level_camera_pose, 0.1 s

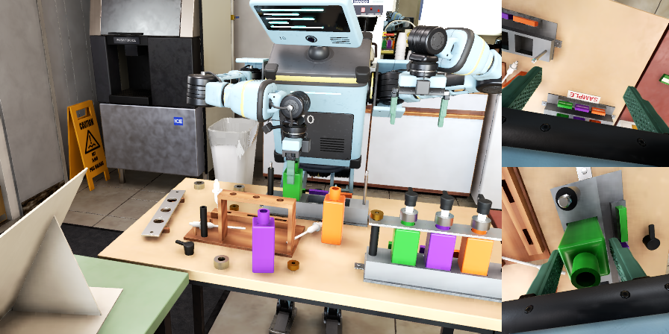R 123 459 1195, 0 100 0, 26 0 96, 62. L 443 285 1150, 0 100 1, 97 0 -24, 110. Base. Camera 576, 0 34 94, 100 0 0
R531615549500600500526500596062 L611571538500600501597500476110 B500500500

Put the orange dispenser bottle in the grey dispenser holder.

R531612549 L610569537500600501597500476074
